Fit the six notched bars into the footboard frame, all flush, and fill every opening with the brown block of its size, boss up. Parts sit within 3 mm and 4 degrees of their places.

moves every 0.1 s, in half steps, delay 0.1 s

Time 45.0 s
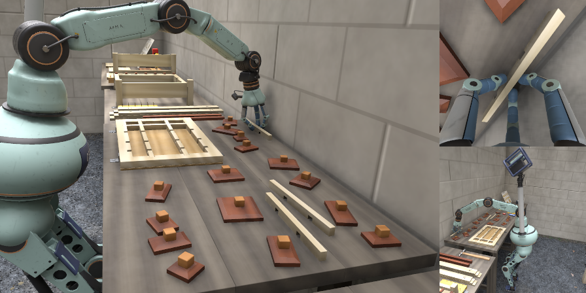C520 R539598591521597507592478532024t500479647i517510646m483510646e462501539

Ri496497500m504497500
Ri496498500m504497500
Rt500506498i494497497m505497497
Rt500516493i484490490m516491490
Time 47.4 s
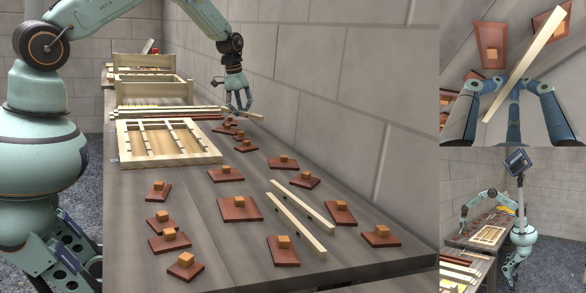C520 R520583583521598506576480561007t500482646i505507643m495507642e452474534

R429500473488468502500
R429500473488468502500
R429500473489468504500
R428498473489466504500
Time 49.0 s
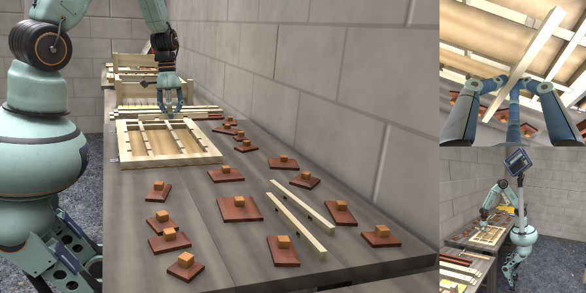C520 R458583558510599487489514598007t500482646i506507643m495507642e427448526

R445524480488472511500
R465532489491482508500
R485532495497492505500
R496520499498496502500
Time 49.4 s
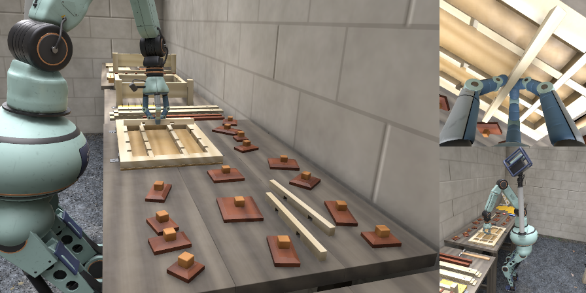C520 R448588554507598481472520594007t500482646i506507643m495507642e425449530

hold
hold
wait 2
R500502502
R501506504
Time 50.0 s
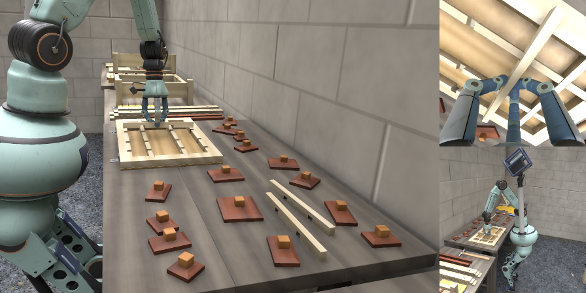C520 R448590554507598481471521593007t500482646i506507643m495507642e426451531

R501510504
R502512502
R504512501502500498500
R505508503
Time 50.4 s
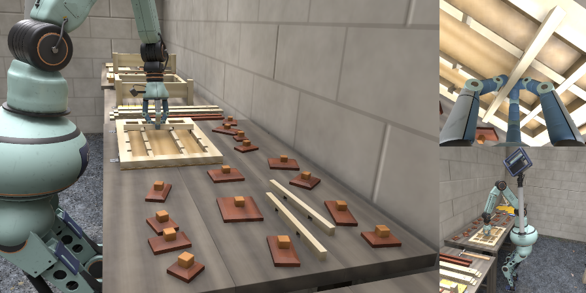C520 R448592555507598481471521593007t500482646i506507643m495507642e427452533

R503506504502500498500
R501504504502500498500
R501502504
R499502504504500501500
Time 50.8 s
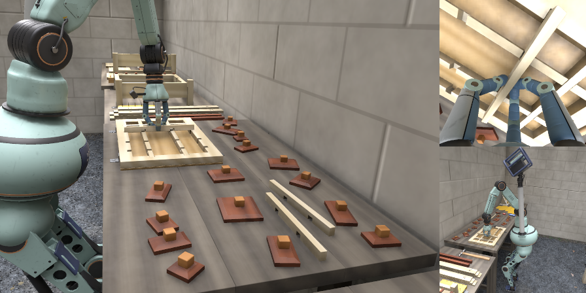C520 R449593555508598481471520594007t500482646i506507643m495507642e428453534

R500502502513500504500
R502504498519500504500
R499510496519500504500
R500512498515500505500
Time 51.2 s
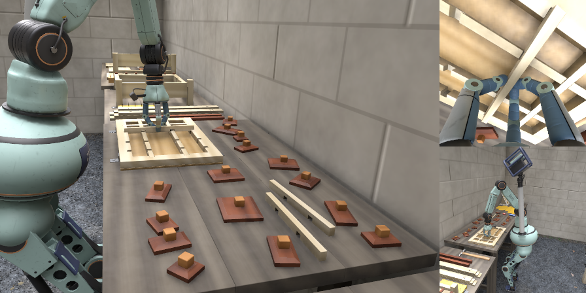C520 R449594555506599489471512595007t500482646i505506643m495506642e429452531

R500514498
R500514500
R500510500t500523487
R500506500
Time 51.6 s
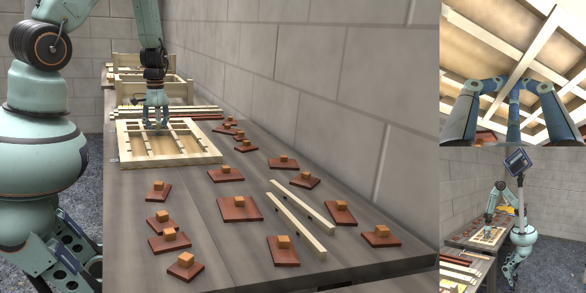C520 R448597555504600496471505596007t500482646i505506643m495506642e431453530

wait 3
Rt500512495i489492493m510492493
Rt500501500i499500500m501500500
Rt500498500i502501500m498501500
Rt500497500i503501500m497502500
Rt500498499
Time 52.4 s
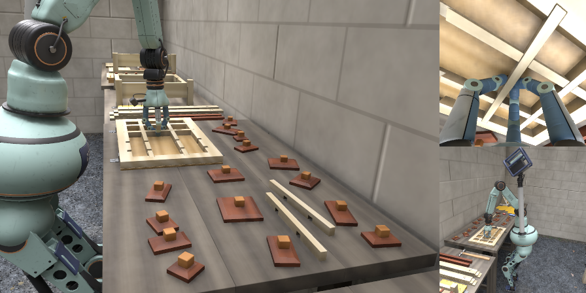C520 R448597555504600496471505596011t500480646i507507644m494507643e431453531

Rm499500500
hold
Rt500501500
R500492500t500498501i508504502m492504502
R500480500t500497501i511504503m489504503
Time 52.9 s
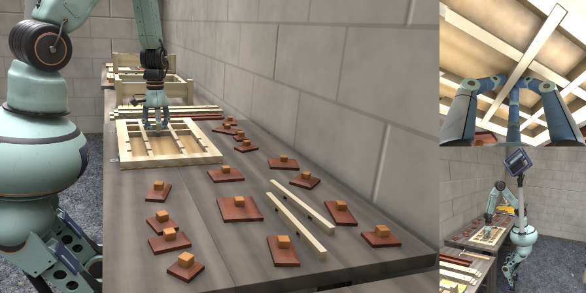C520 R448598555504600496471505596014t500478646i509508643m492508643e431453531

R500466498i510504503m489504503
R501454496502502500500t500498500i507502501
R516452478502508500500m496501501
R538460454500516500500t500499500i502501500
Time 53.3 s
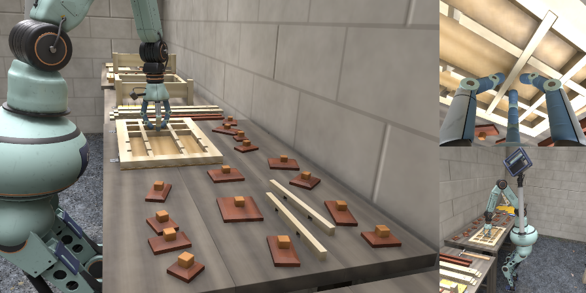C520 R449591554504600496471505596031t500476646i519512646m481512646e428448526

R554474432500524500500
R564490422500528500500m499500500
R565498418500528500500
R565500418500526500500i501500500
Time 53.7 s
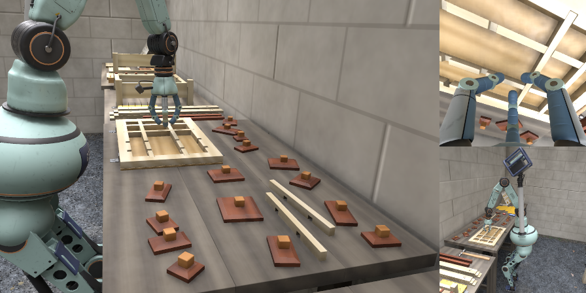C520 R460585541503600497487504599034t500475646i521513646m479513646e429445516

R565500418500526498500
R567500416500528498500
R567500417500528498500
R567500417500528500500
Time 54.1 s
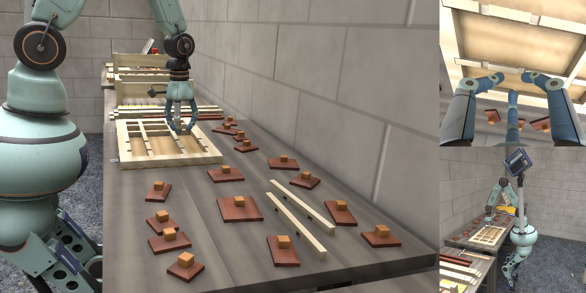C520 R474585524503600497508503600034t500475646i522513646m478513646e435446508

R567500417500528500500
R567500416500528498500
R567500417500528498500
R565500418500528500500
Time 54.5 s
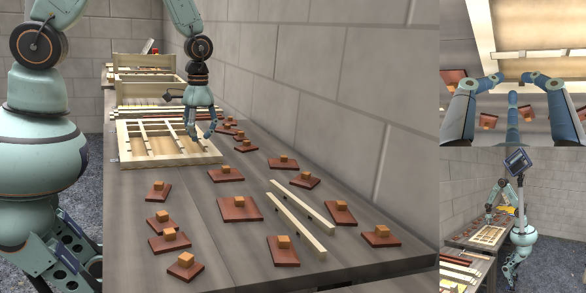C520 R489585506502600497528502596034t500475646i522513646m478513646e442449500

R567500417500528500500
R567500417500528498500
R565500418500526498500
R565500418500526498500
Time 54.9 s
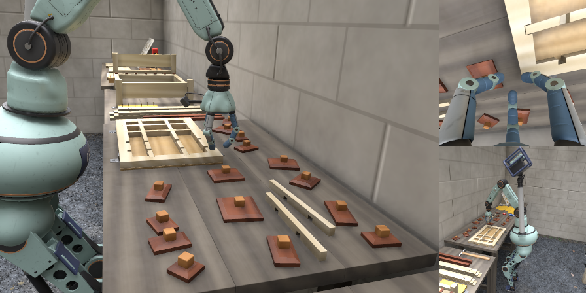C520 R502585490501600498546501589035t500475646i522513646m478513646e449454491

R565500418500528500500
R567500417500528500500
R567500416500528500500
R565500418500528498500
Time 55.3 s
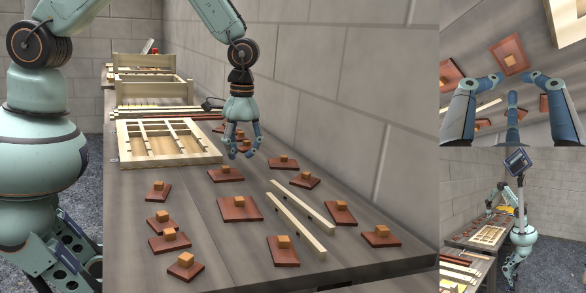C520 R519585470501600498565501576035t500475646i522513646m478513646e457462483

R565500418500526498500
R565500418500526500500
R567500417502528500500
R567500417502528498500
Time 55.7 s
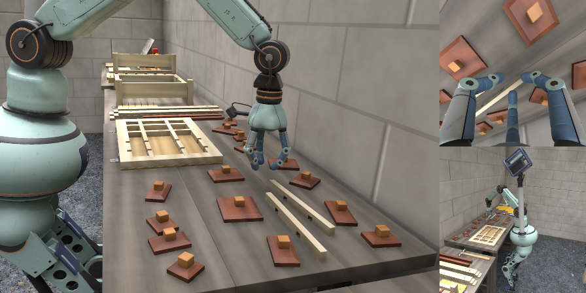C520 R533585453500600499579501561035t500475646i522513646m478513646e464473473

R562500423500526498500
R556500430500522500500
R546502444500518500500
R532506463500512498500
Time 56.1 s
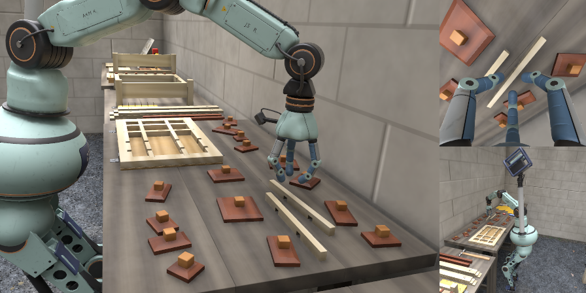C520 R547585436499600500589501545035t500475646i522513646m478513646e471491463

R519506480500508498500
hold
R502500498
hold
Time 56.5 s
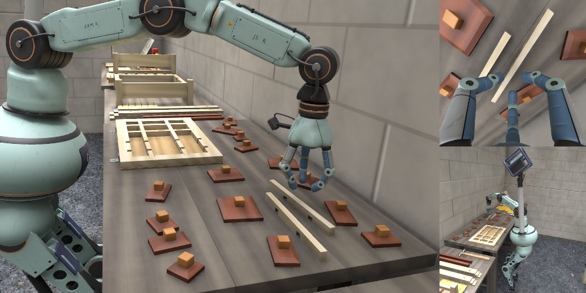C520 R552586431499600501592500539035t500475646i522513646m478513646e473501459

hold
hold
R505532503
R505560505498498498500
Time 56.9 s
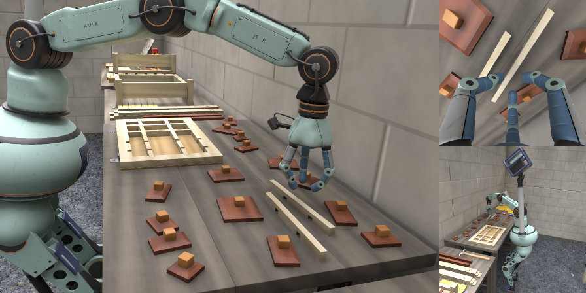C520 R552586431500600500592500539035t500475646i522513646m478513646e473501459

R505560503
R502538502t500504500i497498500m503498500
R500524500t500506498i493496497m507496497
R498516500t500503500i497498500m503498500
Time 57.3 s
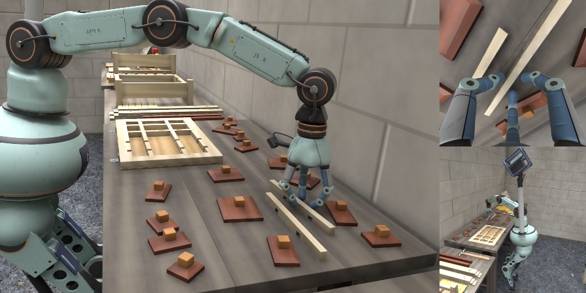C520 R552597431500600499592500540031t500477646i521512646m480512646e474507460

Rt500506498i492495497m508495497
Rt500499501i501501502m499501502
Rt500505498i495497498m506497498
Rt500513494i485491492m515491491
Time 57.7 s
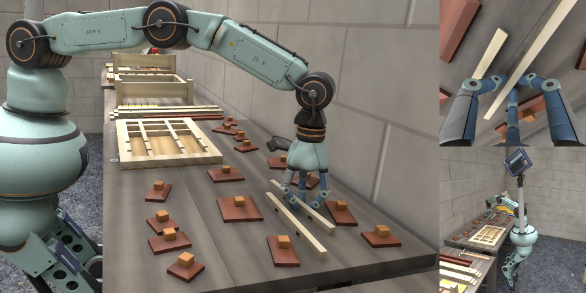C520 R552599431500600499592500540022t500480646i516509645m484509646e474508460

Rt500522488i474485482m526485482
R500496500t500522488i479486484m521486484
R500488500t500523487i486487489m513486489
R500470500t500521489i484487487m516487487
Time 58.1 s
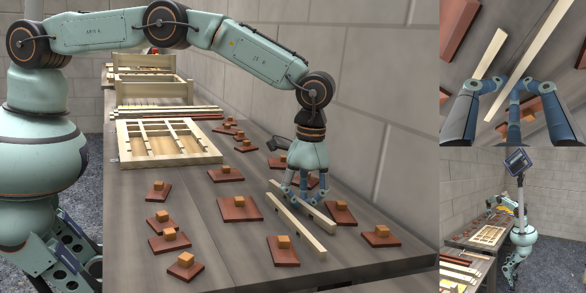C520 R552598431500600499592500540008t500483645i506507641m495507641e474508460

R500448500
R500436500m516486487
R500440500
R500454500
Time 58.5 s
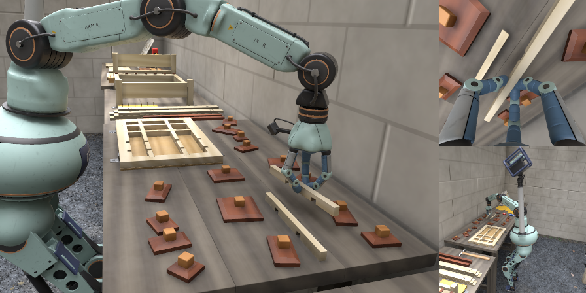C520 R552587432501600499592500540008t500483645i506508641m495508641e473502460

R500478500
hold
hold
hold
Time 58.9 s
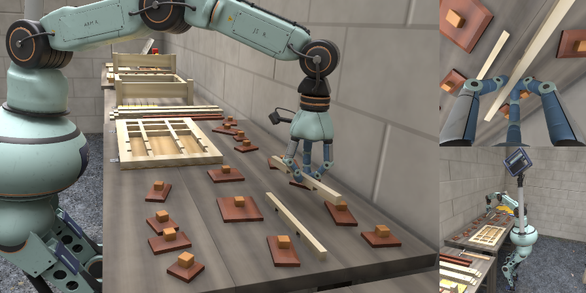C520 R552583432501600499592500540008t500483645i506508641m495508641e473499460

R477500519502512500500
R454500538504524501500
R443498550504532501500
R437500555504534501500
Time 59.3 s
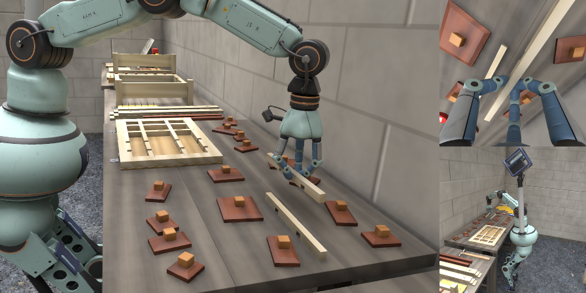C520 R548583435500600501595499532008t500483645i506508641m495508641e470490462

R435500555504534501500
R435498554505534503500
R437498553505536503500
R437500553505536503500
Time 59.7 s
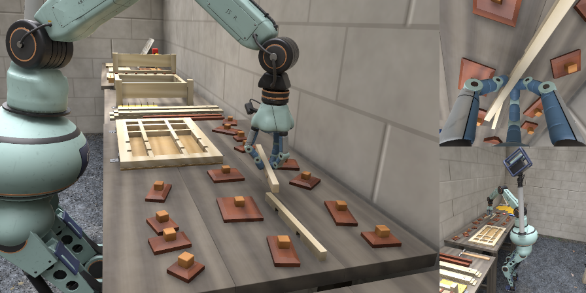C520 R532583448500600504600500503008t500483645i506508641m495508641e464474469

R437502555505534505500
R437500553505534505500
R437500553505534505500
R437500553505534505500
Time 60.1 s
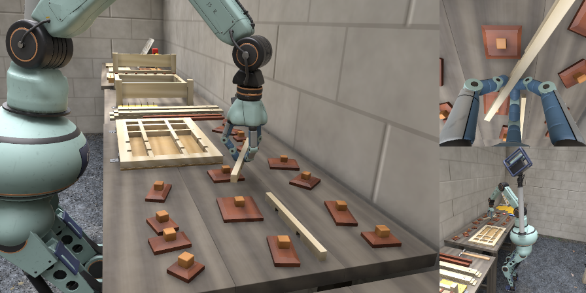C520 R520583458499600507598502479008t500483645i506508641m495508641e457463474

R437500553505534505500
R437498555505534505500
R437500555505534505500
R437500553505534505500
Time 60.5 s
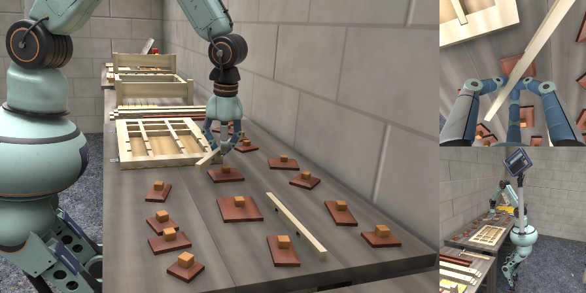C520 R504583472498599511588507452008t500483645i506508641m495508641e451456479

R437500553503534506500
R437500553503534506500
R437500555505534507500
R437500553505534507500
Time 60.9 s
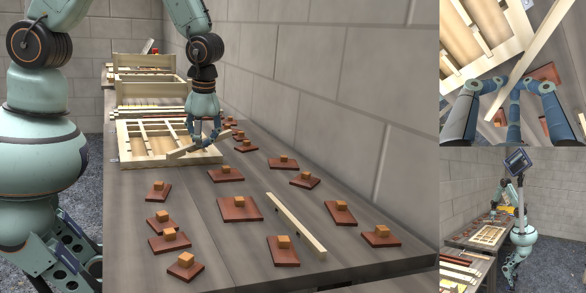C520 R490583483498599514572511431008t500483645i506508641m495508641e444449484

R437500553504534507500
R437500553504534507500
R437500555505534507500
R439504553505532507500
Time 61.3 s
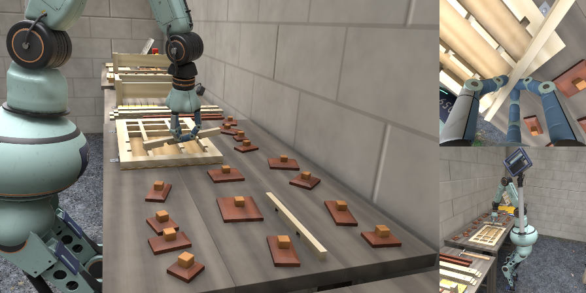C520 R476583495497598517551516416008t500483645i506508641m495508641e438445489

R444516546504530507500
R456524537504528507500
R476530523503518506500
R492530510502508502500
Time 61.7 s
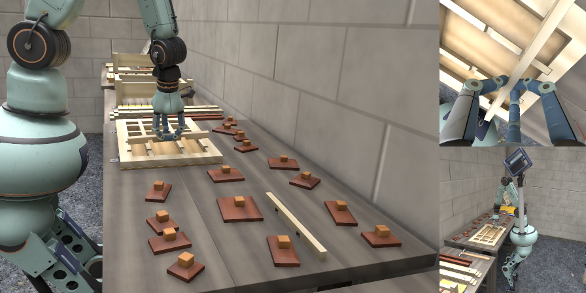C520 R465587504496598520531520407008t500483645i506508641m495508641e435444493

R496520501
hold
R500500500500500500500
hold
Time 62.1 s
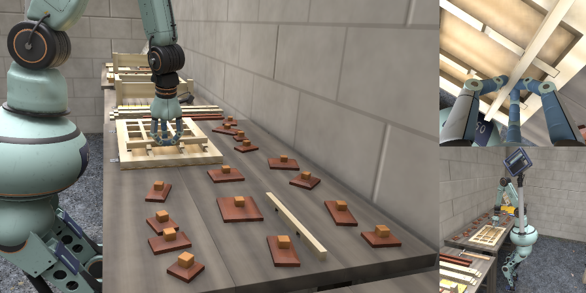C520 R464590504496598521529521407008t500483645i506508641m495508641e439446493

hold
hold
R504502501
R506504501
R504508501500502500500
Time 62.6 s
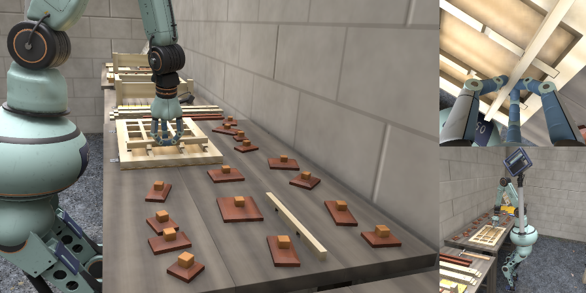C520 R464590504496598521529521407008t500483645i506508641m495508641e439446493

R500512500
R498512498500500500500
R496508499
R498506498498500502500
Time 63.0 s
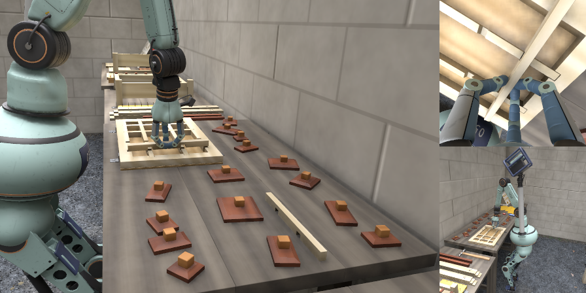C520 R465592504496598521528521406008t500483645i506508641m495508641e442448493

R499504496
R501504496498500500500
R501504496496500499500
R500504500487500498500
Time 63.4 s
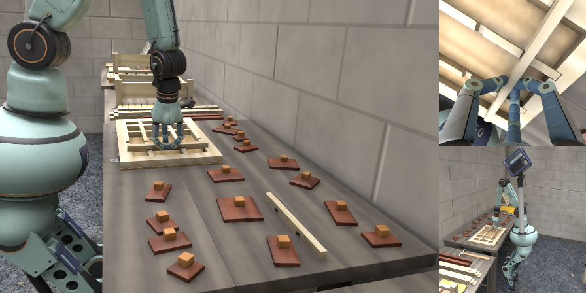C520 R465593504495598520528520406008t500483645i506507641m495507641e443449493

R498504502481500496500t500522488
R499508504480500494500
R501512504485500495500
R501514504
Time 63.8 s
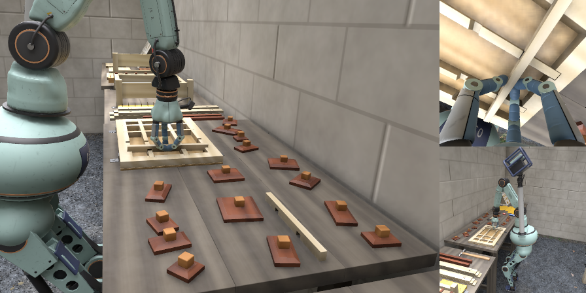C520 R465594504497599510528511405007t500483645i506507641m495507641e442448497

R502514502498500498500
R500510500t500521488
R500506500
hold
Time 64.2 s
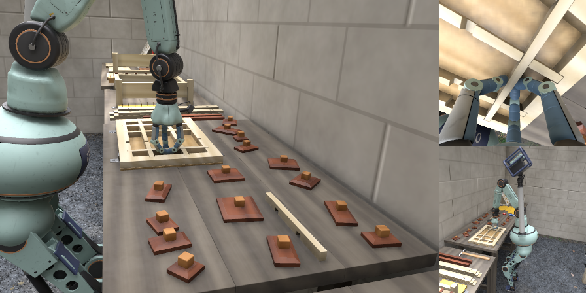C520 R465597504499600505528505404008t500483645i506507642m495508641e444450499

hold
hold
Rt500511495i491493494m508493494
Rt500500501i499500500m501500500
Rt500498500i502501500m498501500
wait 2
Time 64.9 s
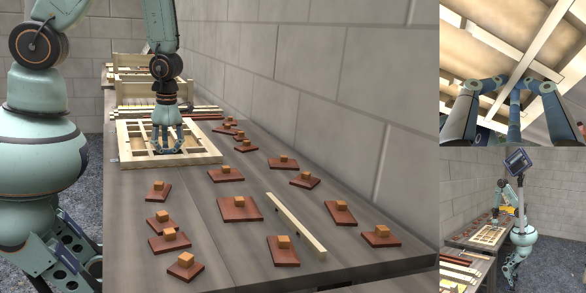C520 R465597504499600505528505404012t500481646i508509642m494509642e444450499

hold
R500492500t500494500i507503502m491503502
R500480500t500492501i512504504m485504504
R502466500t500494501i512503504m486504504
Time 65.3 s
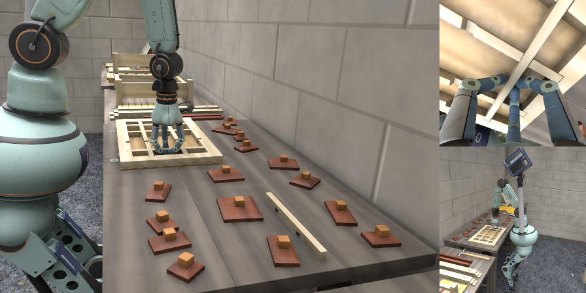C520 R465596504499600505528505404019t500477645i511510643m489510643e444450499

R504452497500502500500t500499501m492502503
R514452479500512500500
R536462454500524502500
R552476435498532502500
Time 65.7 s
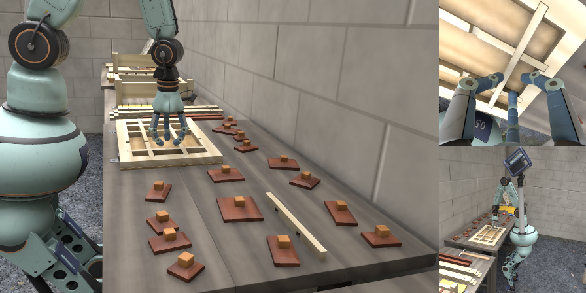C520 R467587501500600505522505403034t500474647i521512646m478513646e435444497

R561490425498536502500
R561498425498536502500
R562500423498538500500
R562500423498538500500
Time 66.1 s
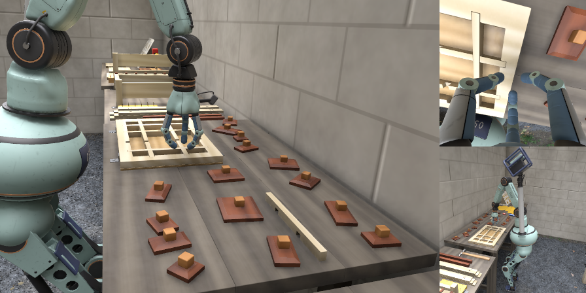C520 R480585486499600505496505400034t500475647i521512646m478513647e438445490

R560500423498536500500
R563500425498536500500
R563500425498536500500
R561500425498536500500
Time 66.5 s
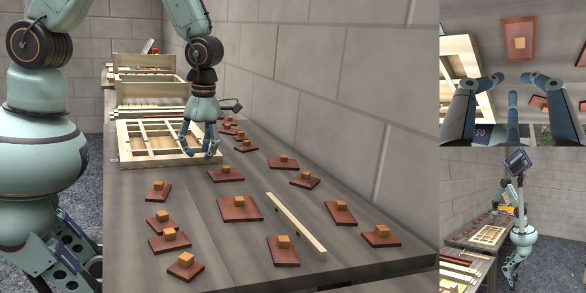C520 R494585469500600505468505405034t500475647i521512646m478513647e445451482

R562500423496536501500
R562500423496536501500
R562500423498536498500
R563500425498536498500
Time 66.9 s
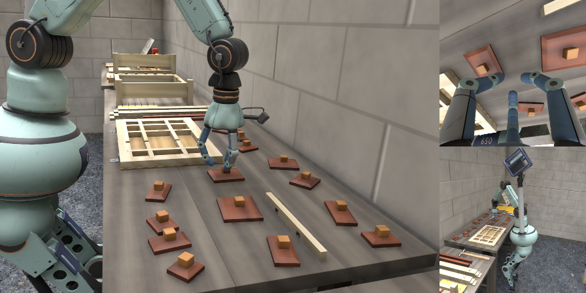C520 R508585453500600504444503417034t500475647i521512646m478513647e452458474

R562500423496538501500
R561500425496536501500
R563500425498536498500
R562500423498536498500
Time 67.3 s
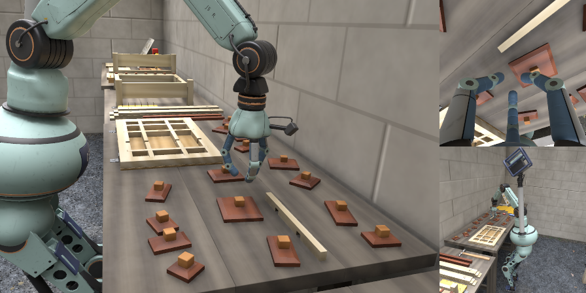C520 R522585436500600502423501436034t500475647i521512646m478513647e458468465

R560500423496536501500
R559500425496536501500
R556500434498532498500
R545502446498526498500
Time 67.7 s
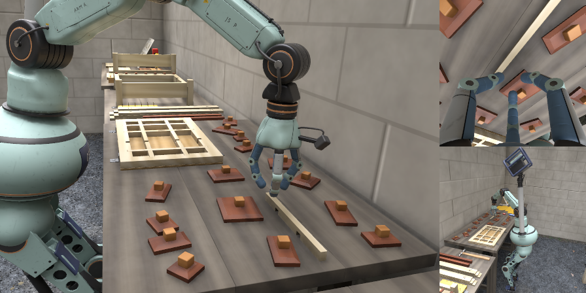C520 R535585420499600501409500459034t500475647i521512646m478513647e465483456

R531506461498518498500
R519508480498510498500
R507504493
hold
